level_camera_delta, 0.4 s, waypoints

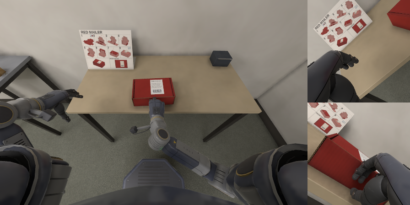R -4 519 336, -2 81 59, -4 -59 81, 16, tips 15 32 124, 24 62 126, 6 64 126, -10 40 66, -22 39 60. L -362 418 263, 1 99 16, -13 16 -98, 96, tips 15 12 123, 21 -106 124, 4 -107 125, -12 -107 122, -28 -105 102. Base. Head 0 55. Camera 1319, 0 82 57, 100 0 0

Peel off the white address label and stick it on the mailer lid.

R500501500500500500499t500500499i500500500m500499499r500501499l500500500 L461500489502484499500t500500500i500500500m500500500r500500500l501500500 B500500500
